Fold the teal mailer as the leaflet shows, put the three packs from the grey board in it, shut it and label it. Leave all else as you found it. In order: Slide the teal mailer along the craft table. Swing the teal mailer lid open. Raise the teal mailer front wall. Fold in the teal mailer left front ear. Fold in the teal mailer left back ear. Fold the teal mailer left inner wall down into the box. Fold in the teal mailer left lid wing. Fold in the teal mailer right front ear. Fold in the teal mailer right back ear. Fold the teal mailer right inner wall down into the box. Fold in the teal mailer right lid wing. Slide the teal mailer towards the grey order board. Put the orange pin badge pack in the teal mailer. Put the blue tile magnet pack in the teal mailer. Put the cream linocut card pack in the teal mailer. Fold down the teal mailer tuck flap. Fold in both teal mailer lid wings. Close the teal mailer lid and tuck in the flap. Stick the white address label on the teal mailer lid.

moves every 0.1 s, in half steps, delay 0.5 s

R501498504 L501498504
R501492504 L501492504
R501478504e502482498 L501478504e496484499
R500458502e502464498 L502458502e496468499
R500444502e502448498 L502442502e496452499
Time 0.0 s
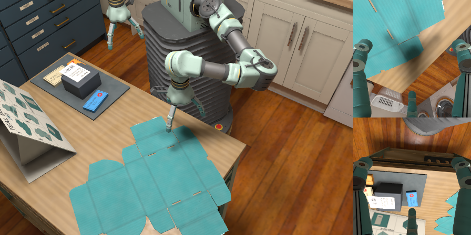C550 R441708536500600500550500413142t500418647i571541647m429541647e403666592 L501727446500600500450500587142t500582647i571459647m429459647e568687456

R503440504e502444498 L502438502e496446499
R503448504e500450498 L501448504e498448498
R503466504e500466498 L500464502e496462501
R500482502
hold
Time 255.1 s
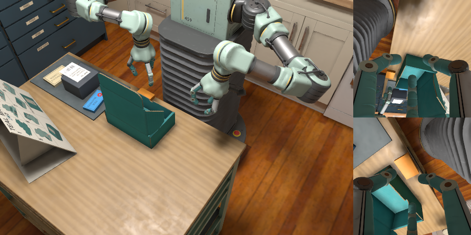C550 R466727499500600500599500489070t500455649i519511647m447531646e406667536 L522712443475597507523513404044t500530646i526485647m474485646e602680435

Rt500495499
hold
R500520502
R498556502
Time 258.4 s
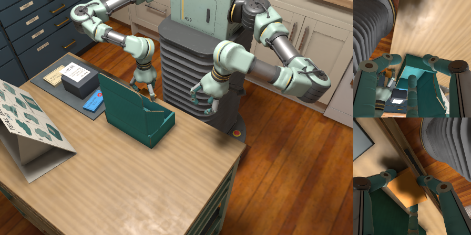C550 R465754499500600500599500488059t500460647i513511649m454531646e407686536 L522712443475597507523513404044t500530646i526485647m474485646e602680435

R501372504
R501372504
R501406504
R501446504
hold
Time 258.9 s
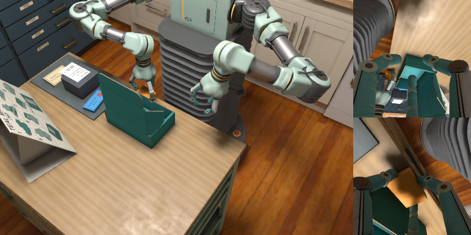C550 R465746499500600500599500488059t500461647i513511649m454531646e406679536 L522712443475597507523513404044t500530646i526485647m474485646e602680435

hold
hold
hold
R493496463
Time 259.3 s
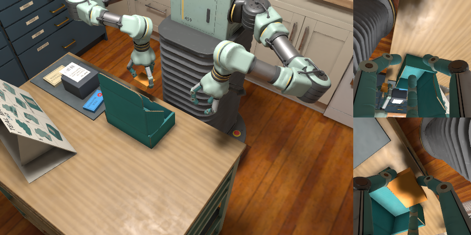C550 R465728499500600500599500488059t500461647i513511649m454531646e406669536 L522712443475597507523513404044t500530646i526485647m474485646e602680435

R485496421
R478498386500498500500
R477498374500496500500
R477498372
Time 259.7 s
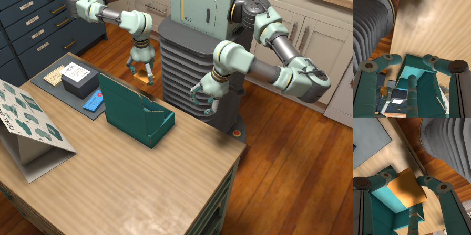C550 R465727499500600500599500488059t500461647i513511649m454531646e406668536 L522712443475597507523513404044t500530646i526485647m474485646e602680435

R477498372498496500500
R477496372
R478502380498496500500
R482530412
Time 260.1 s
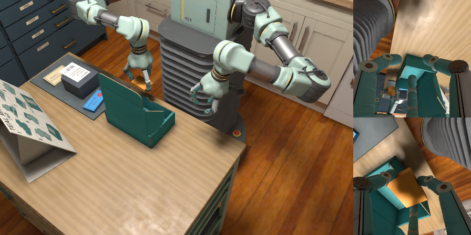C550 R463727485500600501599500488059t500461647i513511649m454531646e410667530 L522712443475597507524513404044t500530646i526485647m474485646e602680435

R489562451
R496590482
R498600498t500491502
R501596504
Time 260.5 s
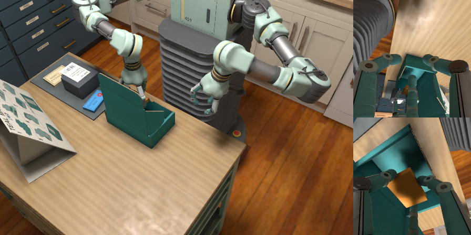C550 R459727464500600501600500490059t500461647i513511649m454531646e418666521 L522712443475597507523513404044t500530646i526485647m474485646e602680435

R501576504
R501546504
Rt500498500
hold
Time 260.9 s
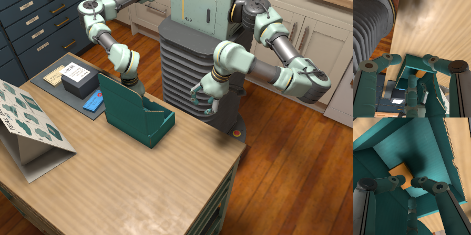C550 R458739457500600501600500491029t500477643i505502644m466520646e421673517 L522712443475597507523513404044t500530646i526485647m474485646e602680435

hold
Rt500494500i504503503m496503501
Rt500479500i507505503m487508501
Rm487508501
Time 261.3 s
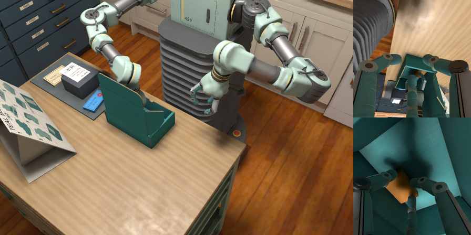C550 R458748457500600500600500491039t500461647i505502644m467519646e421679517 L522712443475597507523513404044t500530646i526485647m474485646e602680435

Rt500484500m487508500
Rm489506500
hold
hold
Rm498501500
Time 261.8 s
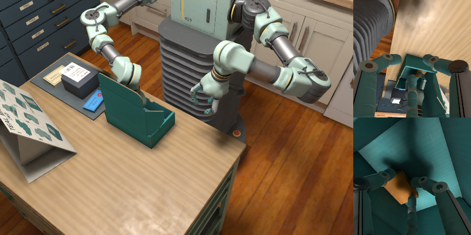C550 R458749458500600500600500491061t500445647i510505646m458524647e421680517 L522712443475597507523513404044t500530646i526485647m474485646e602680435

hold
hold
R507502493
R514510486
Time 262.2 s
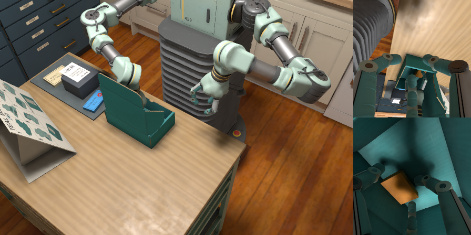C550 R458749458500600500600500491074t500439647i512506647m447530647e421680517 L522712443475597507523513404044t500530646i526485647m474485646e602680435

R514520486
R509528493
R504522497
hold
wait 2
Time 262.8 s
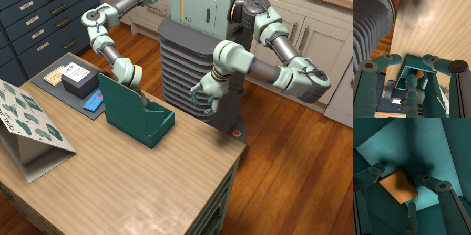C550 R459750456500600500600500491074t500439647i512506647m447530647e423681516 L522712443475597507523513404044t500530646i526485647m474485646e602680435

hold
Rt500515500m512494500
hold
Rm511494500
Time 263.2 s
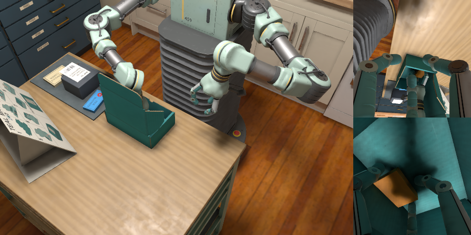C550 R460753455500600500600500491074t500439647i512506647m447530647e424683515 L522712443475597507523513404044t500530646i526485647m474485646e602680435

hold
Rt500506499m508493499
Rt500508499m509491499
Rt500509498m511489499
Rt500510498m510487499
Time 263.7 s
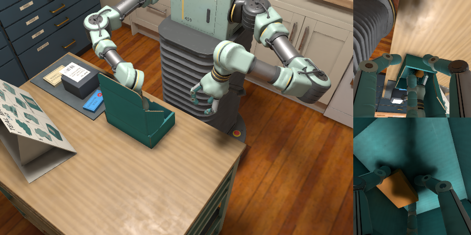C550 R460753455500600500600500491060t500451647i512506647m456527647e424683515 L522712443475597507523513404044t500530646i526485647m474485646e602680435

Rt500511497m509486498
Rt500512498m509485498
hold
hold
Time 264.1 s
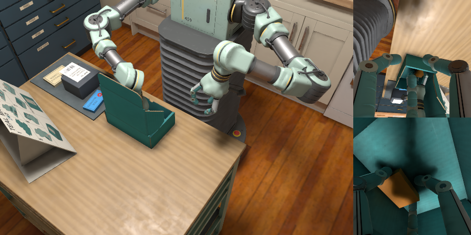C550 R460753455500600500600500491058t500452647i512506647m457527647e424683515 L522712443475597507523513404044t500530646i526485647m474485646e602680435

R506498511
R511496519
R516496526
R516496528
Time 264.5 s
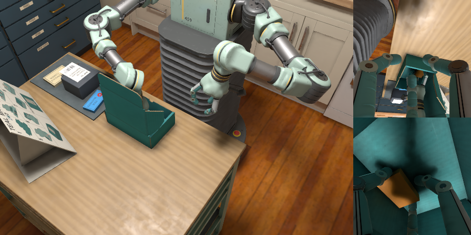C550 R460753455500600500600500491058t500453646i512506647m457526647e424683515 L522712443475597507523513404044t500530646i526485647m474485646e602680435

R518496528
R516496526
R513496520
hold
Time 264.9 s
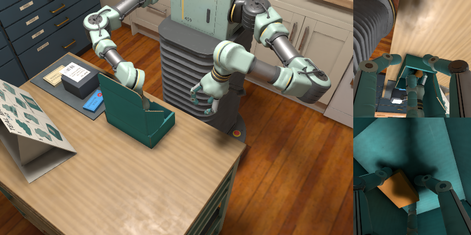C550 R461753457500600500600500491058t500453646i512506647m457526647e423683516 L522712443475597507523513404044t500530646i526485647m474485646e602680435

hold
hold
hold
Rt500484499m487507499
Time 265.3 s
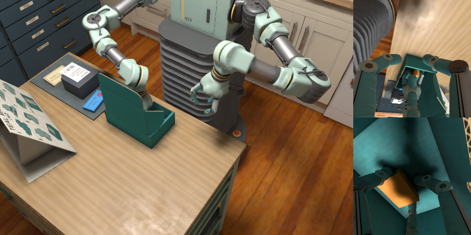C550 R463753461500600500600500491058t500453646i512506647m457526647e422683517 L522712443475597507523513404044t500530646i526485647m474485646e602680435

Rt500481499m487508499
Rt500481498m487508499
Rt500489499m492506499
Rt500500501m499500500
Rt500505502m502498501
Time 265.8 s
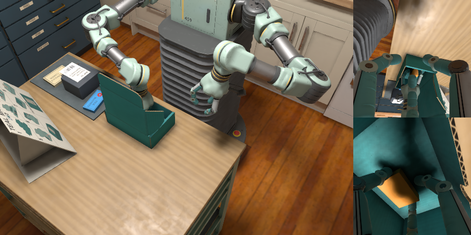C550 R464753461500600500600500491059t500451646i512506647m456526647e422683517 L522712443475597507523513404044t500530646i526485647m474485646e602680435

Rm503497501
Rm503498500
hold
hold
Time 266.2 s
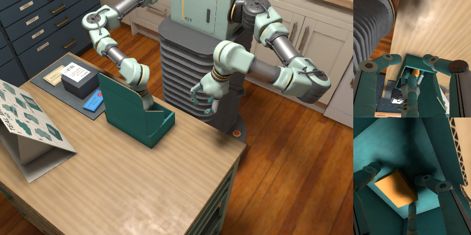C550 R464753461500600500600500491082t500432645i512506647m443534646e422683517 L522712443475597507523513404044t500530646i526485647m474485646e602680435

hold
R500478502
R498454502
R498418500
R498392500
R496374499
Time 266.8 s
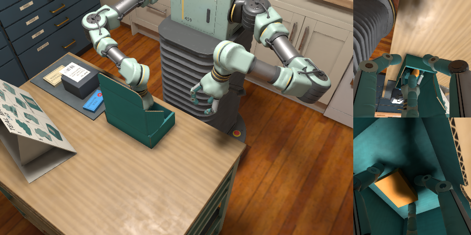C550 R464753461500600500600500491075t500438646i512506647m447531646e422683517 L522712443475597507523513404044t500530646i526485647m474485646e602680435

R498374498
R498406500
hold
hold
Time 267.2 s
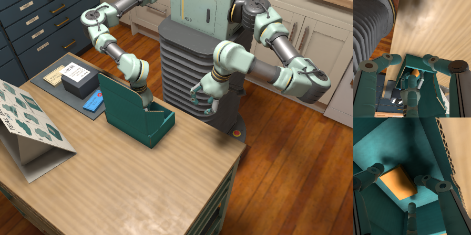C550 R464743461500600500600500491075t500438646i512506647m447531646e421677517 L522712443475597507523513404044t500530646i526485647m474485646e602680435

R498492502
hold
hold
hold
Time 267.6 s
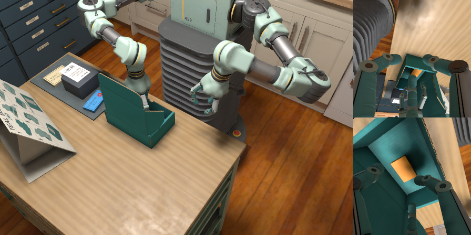C550 R463727460500600500600500491075t500438646i512506647m447531646e421666517 L522712443475597507523513404044t500530646i526485647m474485646e602680435

R483498537500470500500t500511500i516509501m509495500
R465498569500438500500t500510500i533519500m508495500
R447498598500412500500
R440498609500402500500
R440498611500398500500
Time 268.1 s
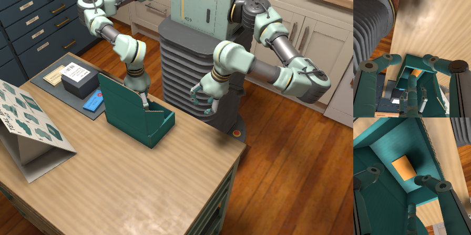C550 R463727460500600500600500491075t500438646i512506647m447531646e421665517 L522712443475597507523513404044t500530646i526485647m474485646e602680435

R442498611500398500500m501500500
R442498611500398500500
R442498611500398500500
R443498613502398500500
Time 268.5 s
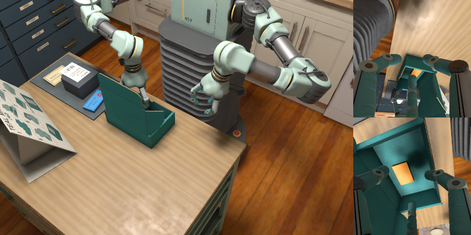C550 R458727470500600500598500522084t500448646i539522648m454526646e413663527 L522712443475597507523513404044t500530646i526485647m474485646e602680435

R442498609502398500500
R438498595502398500500
R435498573500398500500
R428498534500398500500
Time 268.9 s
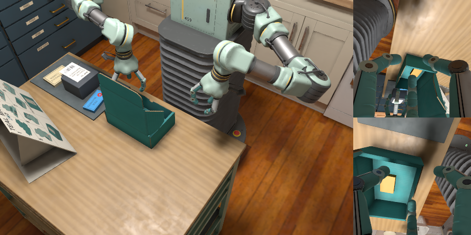C550 R449727487500600499571501570087t500448646i544525647m455526646e403660543 L522712443475597507523513404044t500530646i526485647m474485646e602680435

R422498492500398500500
R415498455500398502500
R412498435500398502500
R411498423500396502500
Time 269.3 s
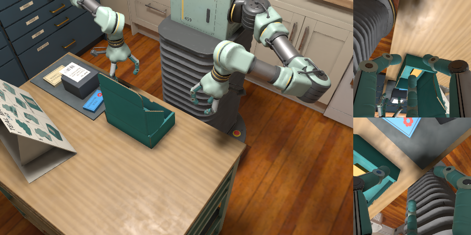C550 R439727503500600500523500597087t500448646i544525647m455526646e397657560 L522712443475597507523513404044t500530646i526485647m474485646e602680435

R413496425500402500500
R436496446498428500500
R464496471498458500500
hold
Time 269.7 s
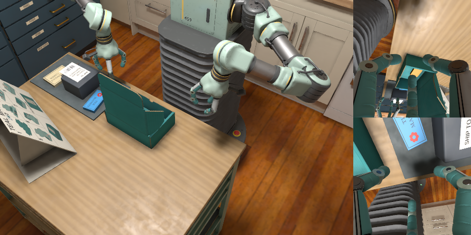C550 R427727502500600500469500595087t500448646i544525647m455526646e396655564 L522712443475597507524513404044t500530646i526485647m474485646e602680435

hold
hold
hold
R500532500
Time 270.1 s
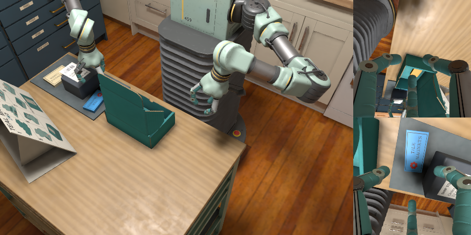C550 R414727491501600500428500570087t500448646i544525647m455526646e398653558 L522712443475597507523513404044t500530646i526485647m474485646e602680435

R500566502
R498598502500502500500
R498604502
R498590502
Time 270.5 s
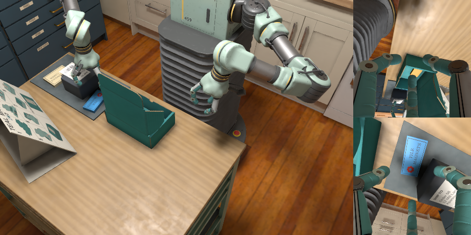C550 R414727491500600500425500566087t500448646i544525647m455526646e398653558 L522712443475597507523513404044t500530646i526485647m474485646e602680435

R500572502
R501556504
R501546504
R500530502
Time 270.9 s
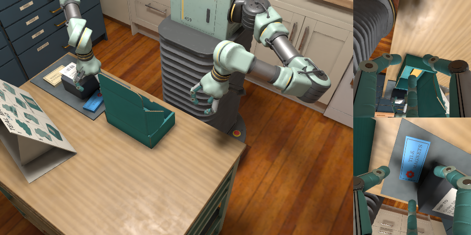C550 R413739490500600500426500567087t500448646i544525647m455526646e397660556 L522712443475597507524513404044t500530646i526485647m474485646e602680435

R500516502
hold
hold
hold
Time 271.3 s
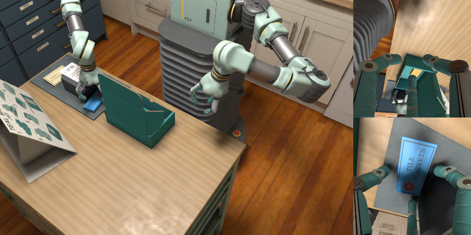C550 R413751490500600500426500567087t500448646i544525647m455526646e397667555 L522712443475597507523513404044t500530646i526485647m474485646e602680435

Rt500505500i496498500m504497500
R500496502
Rt500505500m504497500
R500498502t500505500i496498500m504498500
Rt500505500i496497500m504498500
R500498502t500505500i496497500m504498500
